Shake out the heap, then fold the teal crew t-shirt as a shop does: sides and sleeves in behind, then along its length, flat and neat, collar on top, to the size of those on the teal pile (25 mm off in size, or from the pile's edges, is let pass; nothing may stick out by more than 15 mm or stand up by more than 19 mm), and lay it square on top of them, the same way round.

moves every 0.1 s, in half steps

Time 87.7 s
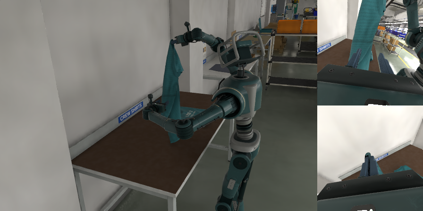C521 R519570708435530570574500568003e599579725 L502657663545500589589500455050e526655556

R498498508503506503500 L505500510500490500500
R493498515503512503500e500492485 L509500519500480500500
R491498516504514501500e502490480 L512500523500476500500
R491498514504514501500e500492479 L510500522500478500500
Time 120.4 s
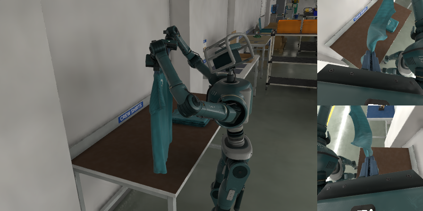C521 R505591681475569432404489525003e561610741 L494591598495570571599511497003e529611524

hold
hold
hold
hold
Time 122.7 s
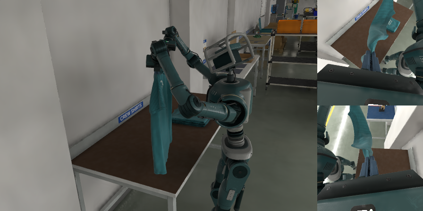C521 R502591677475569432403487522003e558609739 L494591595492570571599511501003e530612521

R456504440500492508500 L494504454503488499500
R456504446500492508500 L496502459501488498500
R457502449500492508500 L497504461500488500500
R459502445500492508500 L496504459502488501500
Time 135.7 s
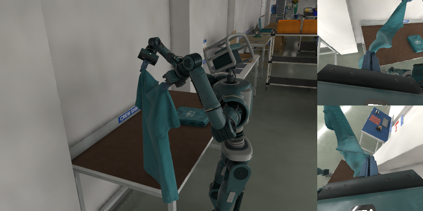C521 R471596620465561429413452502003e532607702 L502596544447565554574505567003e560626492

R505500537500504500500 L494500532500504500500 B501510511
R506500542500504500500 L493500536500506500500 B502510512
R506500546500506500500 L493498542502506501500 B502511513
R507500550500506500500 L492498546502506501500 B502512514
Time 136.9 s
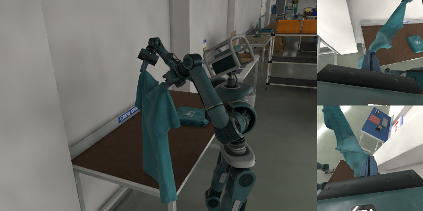C521 R471596620465561429413451502003e527613701 L502596544447565554574504567003e560619477

R510500568500508500500 L490500560500508500500 B503517519
R508500568500508500500 L488500559500508500500 B502517520
R510500568500506500500 L490498560500508500500 B502517520
R512500569500506500500 L491498562501508503500 B502517519
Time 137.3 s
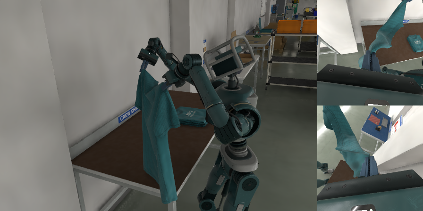C521 R471596620464561429413451502003e526615698 L501596543447565554574504567003e559616472

R510500568500508500500 L490500560501508503500 B502517519
R509500566500508500500 L488500557500508500500e474480523 B502517519
R511500566500508500500 L490498558500506500500 B503517519
R510498562502506501500 L491498556500506500500 B503516518
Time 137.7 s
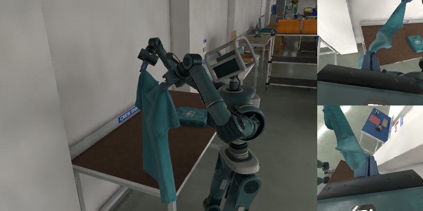C521 R471596619465561429413451502003e526618694 L502596543447565554574504567003e560612467

R508500561502506501500 L491500556500508500500 B502515518
R507500559500506500500 L490500553502508501500 B502514517
R509500557500506500500 L493498550502506501500 B502514516
R508498555500506500500 L491498548500506500500 B502514515
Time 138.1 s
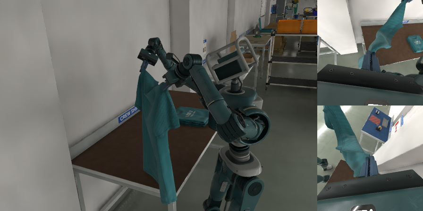C521 R471596619465561429413451501003e525621690 L502596543447565554574504567003e559609464

R508500549500506500500 L491500543500506500500 B502513514
R506500546500506500500 L491500541 B502512514
R505500544500506500500 L494500538500504500500 B501511513
R504500539500504500500 L496498534499506502500 B501510511
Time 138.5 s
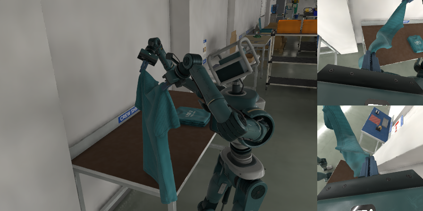C521 R471596619465561429413451501003e525622686 L502596543447565554574504568003e560607462

R506498535500504500500 L495498530 B501508510
R505500531500504500500e517498514 L494500527500502500500 B501507509
R502500528 L495500523500502500500 B501506507
R504500522500502500500 L498500520502504501500 B501506506
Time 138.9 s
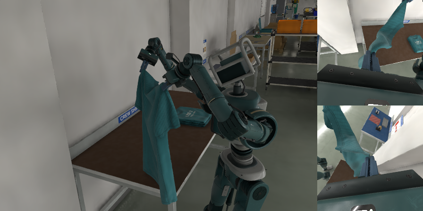C521 R471596619465561429413451501003e526623684 L502596543446565554573505568003e560606461

R503500516500502500500 L498498514 B501505505
R501500509 L498500508 B501503503
R500500506 L500500506 B500501502
hold
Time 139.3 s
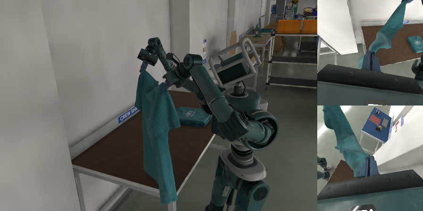C521 R471596618465561429413451501003e526623682 L502596542446564554574504568003e560606460

L501498503
hold
hold
R500500500
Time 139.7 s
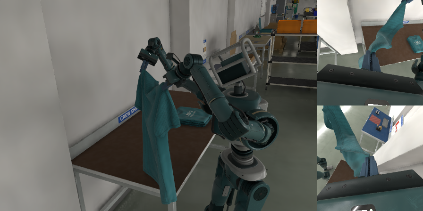C521 R471596619465561429413451501003e526623682 L502596543446565554573504568003e560606460

L500500500
hold
hold
hold
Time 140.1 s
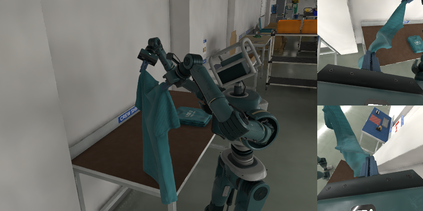C521 R471596619465561429413451501003e526623682 L502596543446565554573504568003e560606460

hold
hold
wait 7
R486500483499496502500 L497500489
R472502464501494503500 L495502477
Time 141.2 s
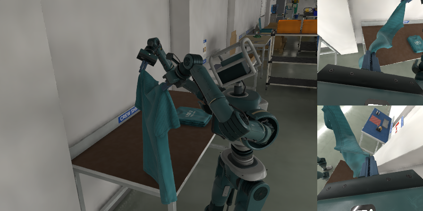C521 R469596617466561428413451499003e525623682 L502596541446565554573504568003e560606460

R464502453501492503500 L493504470
R466500454501492503500 L493504470
R467500458499494504500 L494502473
R466502460499494504500 L494500473
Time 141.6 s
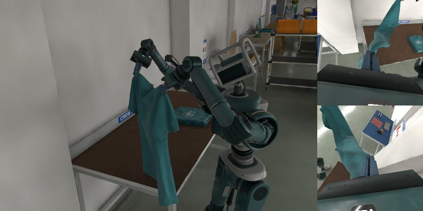C521 R462596608469561427414450495003e519621675 L500597536446564554573504568003e562608457

R467502458501492504500 L494502473
R466502456501492503500 L494504471
R466502456501494503500 L494504471
R465502458499494504500 L494502473
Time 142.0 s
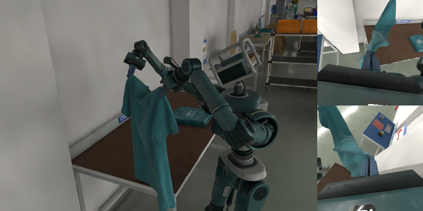C521 R454597598472561426415448489003e513619667 L499597529446564554573504568003e563611455

R467500458499492504500 L494500473500502500500
R467500458501492503500 L494502473
R465502458501494503500 L492502472
R467502458501494504500 L493502470
